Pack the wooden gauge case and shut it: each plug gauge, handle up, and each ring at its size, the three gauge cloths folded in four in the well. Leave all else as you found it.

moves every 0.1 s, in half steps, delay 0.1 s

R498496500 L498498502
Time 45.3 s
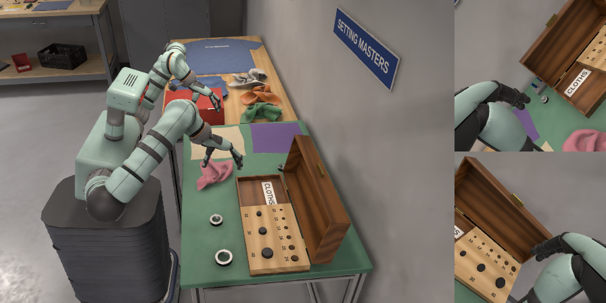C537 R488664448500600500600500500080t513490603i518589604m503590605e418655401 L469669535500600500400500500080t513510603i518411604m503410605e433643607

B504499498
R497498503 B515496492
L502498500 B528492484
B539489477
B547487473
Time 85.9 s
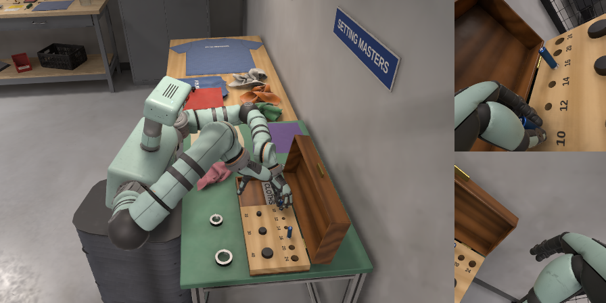C537 R512664418500600500599500485080t513490603i518589604m503590605e437655382 L538736478497599490426504567004t513470604i517455604m502451605e511695572

Lm502512494
L498496502i500505498
hold
hold
hold
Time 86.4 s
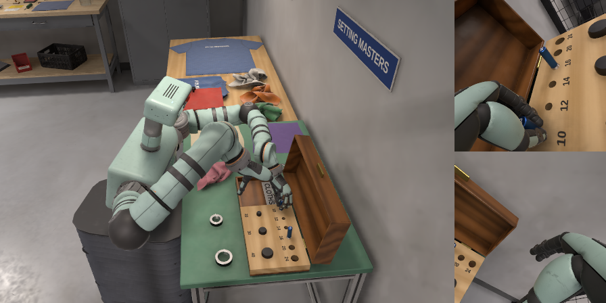C537 R513664418500600500599500485080t513490603i518589604m503590605e437655382 L538736478496599490426504567004t513470604i518456604m505450605e511695572

Lt499490497i499502499m500507497
L498498500t500498500i500501500m500501500
Lt500501500i500499500m500499500
Lt500501500i500498500m500499500
Lt500502500i500497500m500498500
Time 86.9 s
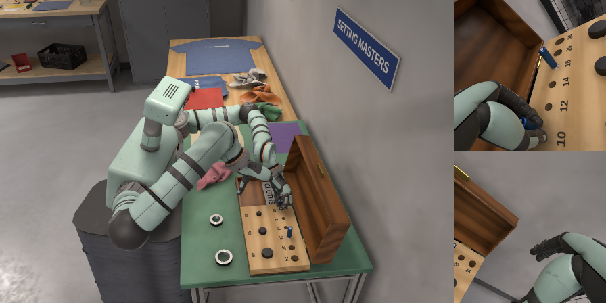C537 R512664418500600500599500485080t513490603i518589604m503590605e437655382 L538736478496599490426504567008t513472604i518455604m505448606e511695572

Lt500502499i500497500m500498499
Lt500508499i500490500m500493499
Lt500509500i500488501m499492500
Lt500507501i500489501m499494500
hold
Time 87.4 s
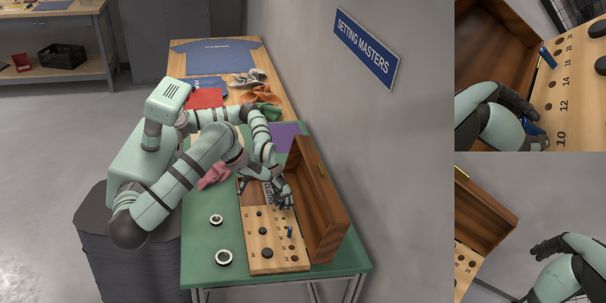C537 R512664418500600500599500485080t513490603i518589604m503590605e437655382 L538736478496599490426504567026t512480604i518443605m504441605e511695572

hold
hold
Li500499500
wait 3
L498494502
L498484502
L497472505
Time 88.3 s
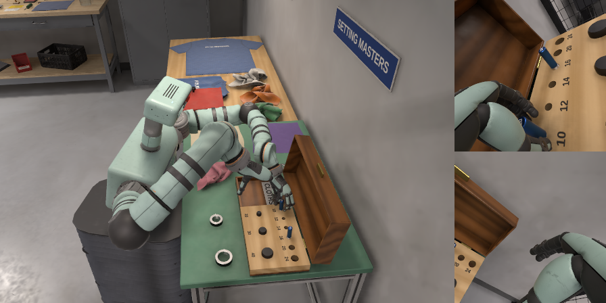C537 R513664418500600500599500485080t513490603i518589604m503590605e437655382 L538736478496599490426504567029t512481605i518440605m504440605e511694572

L494462508
L489458515
L486458528502498500500
L484468530504498499500
L489482517
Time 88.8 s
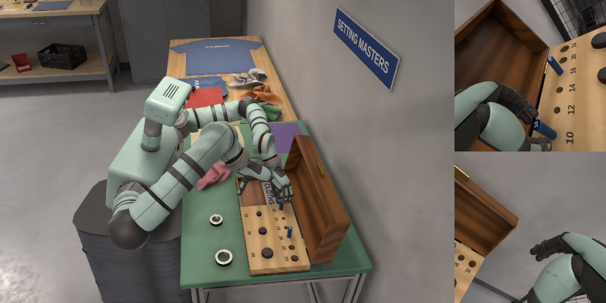C537 R512664418500600500599500485080t513490603i518589604m503590605e437655382 L536726482497600491425504566029t512481605i518440605m504440605e509688577

hold
hold
hold
hold
R506498507502498500500 L483490526503500497500
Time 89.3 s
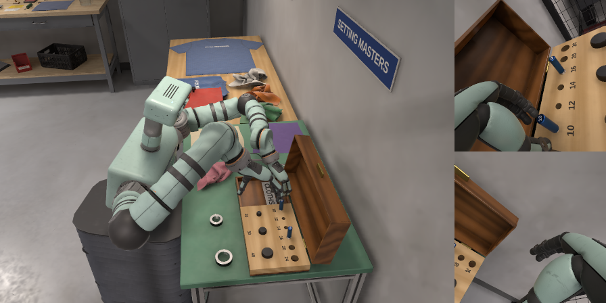C537 R513664418500600500599500485080t513490603i518589604m503590605e437655382 L535725483497600491425503566029t512481605i518440605m504440605e509687577

R515502513503498497500 L471484552505498497500
R523506521503496497500 L469484560508496498500
R530508524503496497500 L469486560508498498500
R536512525505494495500 L471486560508498498500
R539512528507494494500 L473486560508498500500
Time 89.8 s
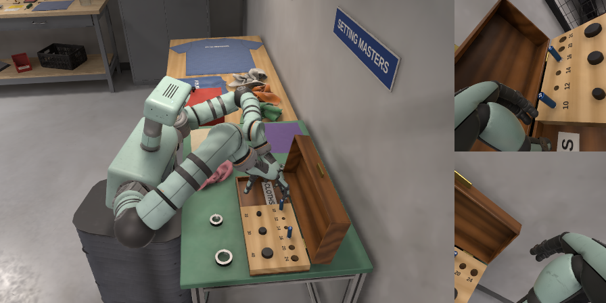C537 R519666422502600504599499488080t513490603i518589604m503590605e442656383 L528722497500600497424502565029t512481605i518440605m504440605e503682590

R541512528507494494500 L477488563506498501500
R541512528507494494500 L480490566
R540512530509494494500 L483492568
R540512530507494494500 L486494567
R541512528507494494500 L490494566
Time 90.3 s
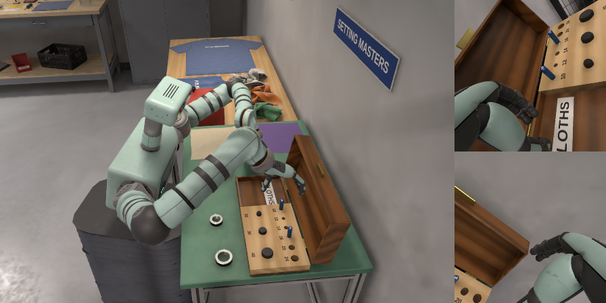C537 R531671430505599511600495494080t513490603i518589604m503590605e451657387 L523720515500600500423500564029t512481605i518440605m504440605e492680605

R541512528507494494500 L495494567
R541512526507494494500 L499496566
R541512526507494494500 L504494565
R541512528506494492500 L512496563
R541512528508494492500 L520496561
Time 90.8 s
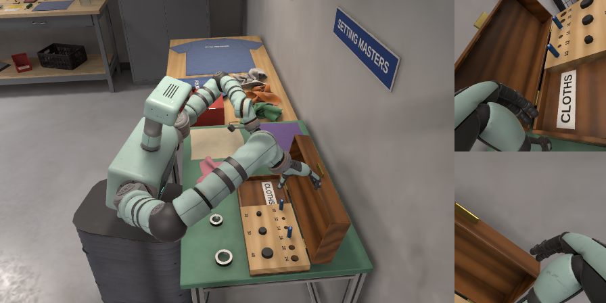C537 R544674438509598518600491500080t513490603i518589604m503590605e460660391 L523719533500600500423500564029t512481605i518440605m504440605e477680618

R541514526509494494500 L524496560
R541514526507492494500 L526498560
R539512526507492494500 L527498557
R539512526507494494500 L531498555
R541512526507494494500 L539498544
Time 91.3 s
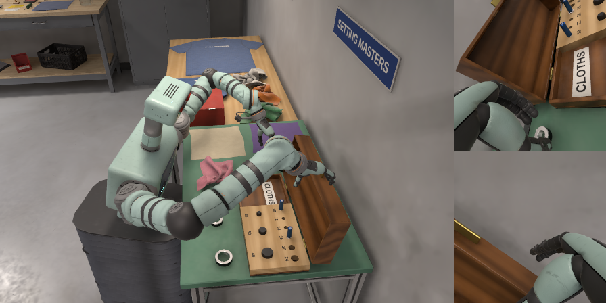C537 R556679446512596525599486506080t513490603i518589604m503590605e469664396 L530719550499600500423500564029t512481605i518440605m504440605e467679623

R541514526507494494500 L546498533500498500500
R536518523507494494500 L552500523502496498500
R531522520507494494500 L557502518502496498500
R522528514505498495500 L556500512
R512536509503500497500 L549498509500498500500
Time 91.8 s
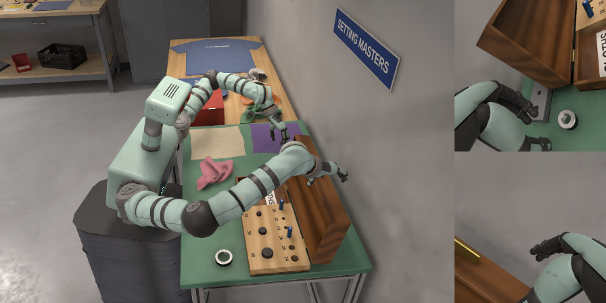C537 R567685453514594532598482510080t513490603i518589604m503590605e476670401 L545720558499600500422500563029t512481605i518440605m504440605e473682621

R503542505 L539498508
R498546500 L528498504502498498500e522504487
R496544499 L515496501e514500491
R493540497
R493534497
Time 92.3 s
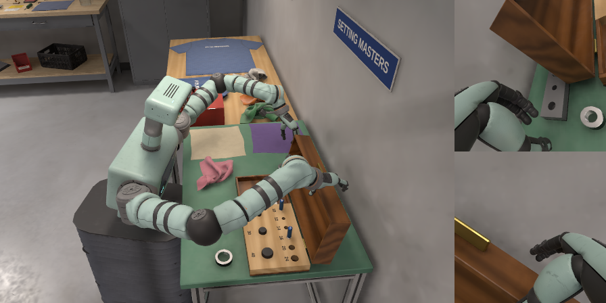C537 R568697454515593533598481510080t513490603i518589604m503590605e477676398 L554721560499600500421499562029t512481605i518440605m504440605e478683619

R496522499
R496510499
hold
R498498500
hold
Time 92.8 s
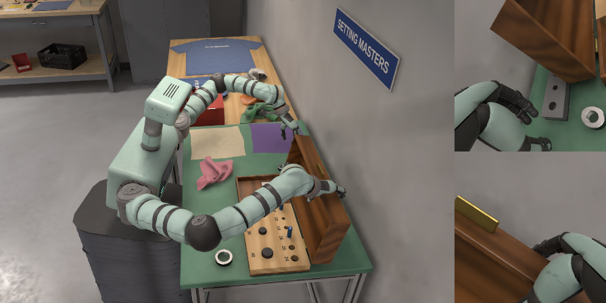C537 R568702454515593533598481510080t513490603i518589604m503590605e477677397 L554720560500600500421500562029t512481605i518440605m504440605e478683619

hold
R496496499
L497496497
hold
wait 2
R494496499500500498500
